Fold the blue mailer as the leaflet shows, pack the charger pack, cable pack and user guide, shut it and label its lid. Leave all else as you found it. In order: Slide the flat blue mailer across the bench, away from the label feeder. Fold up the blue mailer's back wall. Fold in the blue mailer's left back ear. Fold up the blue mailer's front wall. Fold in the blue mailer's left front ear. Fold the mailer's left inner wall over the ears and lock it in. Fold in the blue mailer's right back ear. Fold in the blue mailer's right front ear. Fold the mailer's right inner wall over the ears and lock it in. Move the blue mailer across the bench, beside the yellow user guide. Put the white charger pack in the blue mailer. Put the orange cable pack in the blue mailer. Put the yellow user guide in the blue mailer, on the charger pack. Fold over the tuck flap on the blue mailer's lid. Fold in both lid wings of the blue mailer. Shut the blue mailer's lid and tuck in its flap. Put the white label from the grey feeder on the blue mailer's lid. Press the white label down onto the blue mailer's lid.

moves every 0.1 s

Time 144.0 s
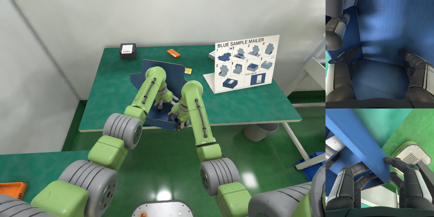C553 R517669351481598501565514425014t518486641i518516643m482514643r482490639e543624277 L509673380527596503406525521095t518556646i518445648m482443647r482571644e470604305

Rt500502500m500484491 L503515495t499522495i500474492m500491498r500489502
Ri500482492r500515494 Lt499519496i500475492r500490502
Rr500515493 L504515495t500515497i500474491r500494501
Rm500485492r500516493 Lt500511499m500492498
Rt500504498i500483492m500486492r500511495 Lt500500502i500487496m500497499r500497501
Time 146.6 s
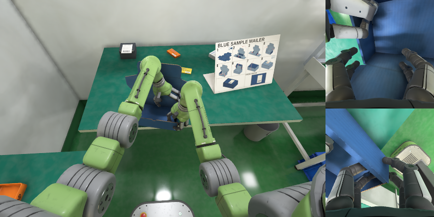C553 R516669350481598501566514426012t518485642i518513642m482512642r482489640e543624276 L509658378536593500409534525102t519559646i518441646m482441646r482559647e468600303

L500498496
hold
hold
L498501499499498501500
L497502499499496501500
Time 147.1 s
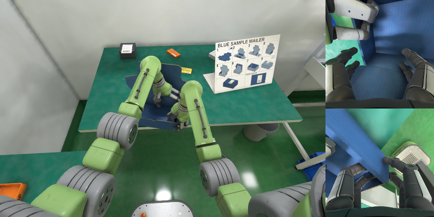C553 R516669350481598501566513426012t518485642i518513642m482512642r482489640e543624276 L509658378535594500409534523102t519559646i518441646m482441646r482559647e468600302

L497503499499496500500
Rm500489495 L497504499499496500500
L498506498499497500500
L499509498
R500501499 L499511498
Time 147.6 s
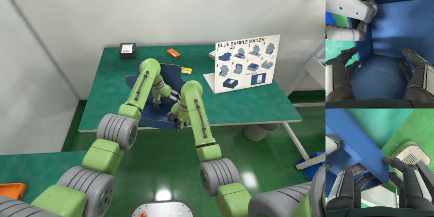C553 R516669350481598501566513426012t518485642i518513642m482512642r482489641e543624276 L508662377535594500408534518102t519559646i518441646m482441646r482559647e467602302

R500502499r500511495 L499511499
R500503499t501504498i500491496m500493496r500508497 L499512499
R500505499t501505498i500489495m500491496r500510496 L499515498m500501501
R499506499t501506497i500488494m500489495r500511495 L499517498i500506502
R499507499i500488495 L500518498i500508503m500504502
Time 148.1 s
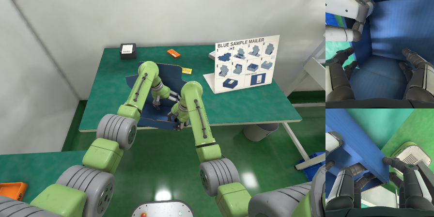C553 R517670352481598501566514426012t518485642i518513642m482512642r482489640e544625277 L508664379538592501409537519110t519559646i518433644m482436645r482559647e467603304

R499509499 L500520498i500511504m500507502
R499510499m500490495 L500522497i500513504m500508502
Rt500505498i500486494m500487494r500511496 L500522497i500516505m500510503
Li500519506m500512503
Rm500488494 Li500522506m500514503
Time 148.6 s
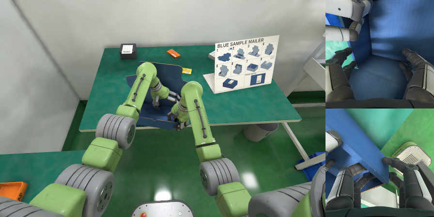C553 R517670352481598502566514426012t518485642i518513641m482511642r482489640e544625278 L508665380541591501410540519113t519559646i518430643m482434645r482559647e466604306

R499509500 Li500524506m500516504
Li500526506m500517504
Li500528506m500517504
Li500529506m500518504
Li500530505m500518503
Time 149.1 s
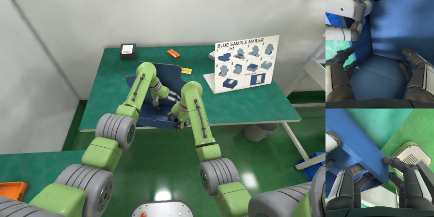C553 R517670352481598502566514426012t518485642i518512641m482511641r482488640e544625278 L508665380542591501411541519110t519559646i518434645m482438646r482559647e466603306

Li500531505m500518503
Li500532504m500518503
Li500532504
Li500533504m500518502
R499506500500499500500t501504498i500490496m500492496r500509497 Li500533504
R499502500500500500500t501495502i500502502m500504501r500497502 L499524496i500534504
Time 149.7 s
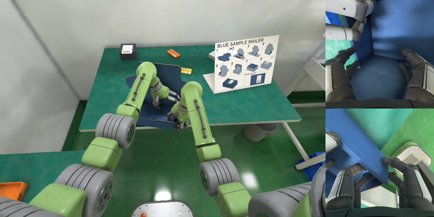C553 R517670352481598502566514426012t518484642i518512641m482511641r482488641e544625278 L508664380542591501411541519107t519559646i518436645m482440646r482559647e466603306

R499499500500500500500t500486504i500517505m500518505r500483506 L499525496i500535503m500517502
Rt500483504i500522505m500523505r500478506 L499526496
Rt500486503i500521504m500521504r500478504 L498526496i500536503
Rt500493501i500511501m500511501r500489501 L498527496i500537503
Ri500504500r500496500 L498528496i500538503
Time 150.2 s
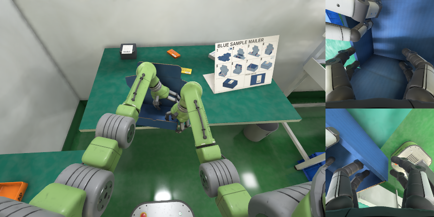C553 R516670352481598502566515426052t518466647i518534646m482534646r482465647e544625278 L509665381543590501411542520107t519559646i518436645m482440646r482559647e466603306

R501501503500500500500m500501500 Li500539503
Rr500501500 Li500540502
Li500541502m500518502
R500501502
Li500542502
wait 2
R501501503
hold
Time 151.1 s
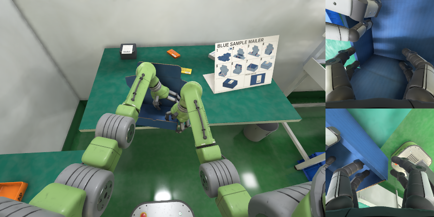C553 R516669352481598503566515426053t518466647i518534646m482534646r482466647e544625278 L509665381543590501412542520106t519559646i518437645m482441646r482559647e465603306

R501494503
R501481501 Li500543501
R502470500499501500500 L498517496
R503467500499502500500 L498499496
R503473501498509499500 L493483497500499511500t500495500i500517502m500510501r500494500
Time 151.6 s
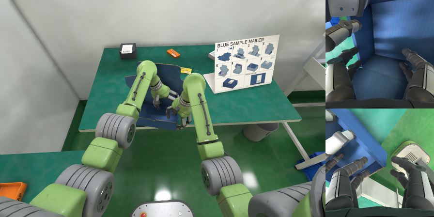C553 R517657350481598503564514424053t518466647i518535646m482534646r482466647e543619277 L508662379540592500410539518095t519559646i518448648m482450648r482559647e465602304

R503480500498520498500 L481472498501499511500t500490500i500501500m500498499r500489500e501494495
R502487498497528497500e498492499 L470470497502499511500t500489500i500488499m500490499r500488500
R501490496497531496500 L461472495502500511500t500492500i500486499m500490499r500488500
R501494497496531496500 L457482493501500511500t500493500i500493499r500488500
R503497498496531497500 L454491494500500512500t500492500r500488500
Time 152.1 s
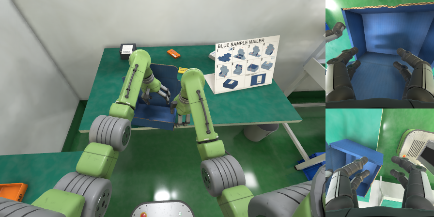C553 R519652350488599505520507402053t518466647i518535646m482534646r482466647e543615275 L491652377524597502404523518087t519545647i518442647m482443647r482542647e463600301

R504498500497531497500t500506500i500495500m500495500r500506500 L453498494499499512500t500492500r500488500
R503498501497531497500t500511500i500489500m500489500r500511500 L453500494499500513500r500488500
R502497501497531497500t500503500i500495500m500495500r500505500 L453499494499500513500t500497500i500499500r500488500
R502497501497531497500t500511497i500484496m500484496r500516496 L453499493499500513500t500496500r500494500
R502498501497531497500t500503500i500498500m500498500r500503500 L462499494499499510500t500491500r500495500
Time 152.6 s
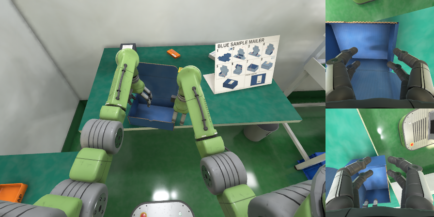C553 R520651350496600503466502406031t518476645i518523645m482522645r482478645e542610276 L466651374502600500401502517080t519537647i518441647m482442647r482527647e457601298

R502498502497531498500t500503500i500497500m500497500r500504500 L481500496t500489500r500496500
R502498504498531498500t500510498i500487497m500487497r500514496 Lt500488500
R503499506498531498500t500501500i500499500m500499500r500502500e497496512 Lt500498500i500506501m500506501r500494499
R502499507498531499500t500499501i500502501m500502501r500496501e497499513 Lt500492497i500521500m500521500r500483495
R501500509499531499500t500494502m500508503e498495512 Lt500497500i500503500m500504500r500501500e500502502
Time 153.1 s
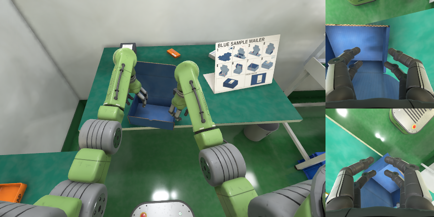C553 R521650353500600500422500438025t518479646i518520645m482520645r482481646e540606280 L464651373500600500401500516056t519524645i518452648m482453647r482515645e456600297

R500499510500531499500t500497501e498492513 Li500503499m500504499r500504501
R500500511500531500500i500502501 Li500503499m500503499
R500500513500531500500 Li500510499m500511499
R500501514500531500500 Li500511500m500512500
R500501514500531500500 Li500512500m500512500
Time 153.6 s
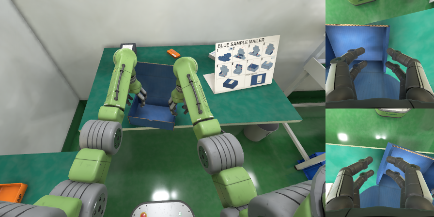C553 R521651360501600499401500489030t518477647i518523647m482523647r482477646e539602286 L464651373500600500401500516047t519523647i518459647m482462647r482523646e457601297

R500500513501531500500 Li500512500m500512500
R500500510501524500500 Li500512500m500512500
R500499504501513500500 Li500512500m500510500
R500499500 Li500505500m500505500
Li500505500m500503500
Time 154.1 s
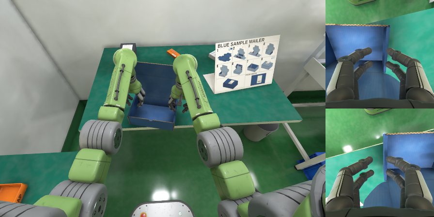C553 R521651364501600499401501517030t518477647i518523647m482523647r482477646e539599289 L464651373500600500401500516033t519523647i518474647m482475647r482523646e457601297

Li500503500
hold
Lm500501500
R501500498
hold
hold
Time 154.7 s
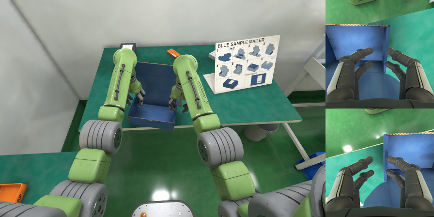C553 R522651363500600499401501516030t518477647i518523647m482523647r482477646e539599289 L464651373500600500401500516030t519523647i518477647m482477646r482523646e457601297

hold
R493502502 L493503501
R486507504 L486509502
R487517504 L487518502
R493525502501499501500 L492525501
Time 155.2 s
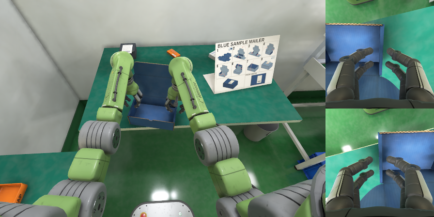C553 R518655365501600499401501516030t518477647i518523647m482523647r482477646e537600291 L460655374500600500401500516030t519523647i518477647m482477646r482523646e455603298

R498530499 L498529499
R501528498 L500528498
R501517498 L501518498
R501506499
hold
